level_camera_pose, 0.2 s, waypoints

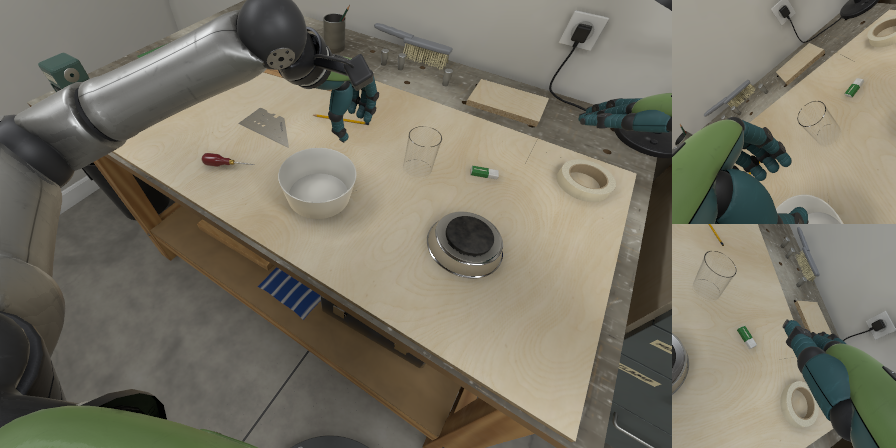R 421 350 380, 8 100 0, -16 2 99, 28, tips 55 104 74, 26 140 101, 5 153 102, -17 145 98, -40 122 85. L 28 350 474, 10 99 6, -62 11 -77, 43, tips 16 -21 124, 21 -78 125, 4 -80 125, -12 -79 122, -27 -80 109. Camera 1444, 0 79 61, 100 0 0
R605587345508600500484502599028t500500500i500500500m500500500r500500500l500500500 L507588368510599506438511423043t500500500i500500500m500500500r500500500l500500500

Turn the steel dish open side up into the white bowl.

R606595344509600501468502595027i500501499 L513595364515599507429516432036t500492499i500508500m500506500r500501500l500501500
